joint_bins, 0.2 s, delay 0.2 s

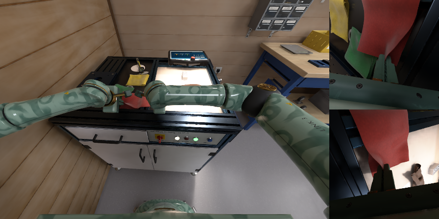R joints 88 10 -92 96 74 -104 33, 555 20 926, 61 -1 -79, 79 -2 61, 2. L joints 78 52 -80 116 67 -87 2, 563 226 923, 60 -1 -80, -80 2 -60, 2. Torso joints 293. Base. Head 0 49. Camera 163 0 1326, 66 0 -75, 0 -100 0

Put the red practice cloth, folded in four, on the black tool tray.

128 128 128 128 128 128 128 10 128 128 128 128 128 128 128 0 128 128 128 128 128 128
